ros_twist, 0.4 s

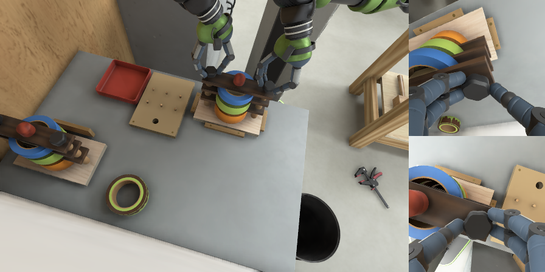R 426 -67 1011, 22 17 -96, 68 -73 3, 28, tips 0 -23 145, 12 21 147, -12 22 147. L 368 94 1012, 27 -6 -96, 11 99 -3, 28, tips 0 24 145, 12 -22 146, -12 -22 147. Base. Camera 820 149 1521, -38 -20 -91, -58 82 6

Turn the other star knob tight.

right_twist: {linear: {x: 0.003, y: 0.004, z: 0.001}, angular: {x: 0.00, y: 0.00, z: -1.86}}
right_gripper: {position: 0.010}
right_thumb: {thumb_x: 0.000, thumb_y: 0.018, thumb_z: -0.007}
right_index: {index_x: 0.000, index_y: -0.015, index_z: -0.004}
right_middle: {middle_x: 0.000, middle_y: -0.015, middle_z: -0.004}
left_twist: {linear: {x: 0.003, y: 0.002, z: -0.001}, angular: {x: -0.01, y: 0.01, z: -1.85}}
left_gripper: {position: 0.010}
left_thumb: {thumb_x: 0.000, thumb_y: -0.008, thumb_z: -0.002}
left_index: {index_x: 0.000, index_y: 0.006, index_z: -0.001}
left_middle: {middle_x: 0.000, middle_y: 0.006, middle_z: -0.001}
cmd_vel: {linear: {x: 0.000, y: 0.000}, angular: {z: 0.000}}
